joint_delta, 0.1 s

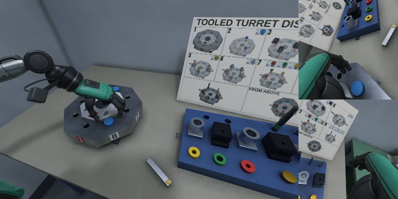R joints 140 87 -80 118 85 -112 48, 372 -401 307, 0 1 -100, 90 -43 0, 96, tips 15 -12 123, 21 106 124, 4 106 125, -13 107 122, -28 104 102. L joints 62 97 -49 129 114 -58 -31, 384 256 76, 0 0 -100, -50 87 0, 60, tips 15 -10 124, 24 -84 125, 7 -86 125, -10 -40 66, -21 -39 59. Torso joints 218. Base. Head 17 32. Camera 154 27 382, 72 25 -65, 29 -96 -5

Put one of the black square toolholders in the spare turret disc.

R499500499499500501500500 L515433544531410468677503t500502500i500499500m500500500r500500500l500500500 B500500500
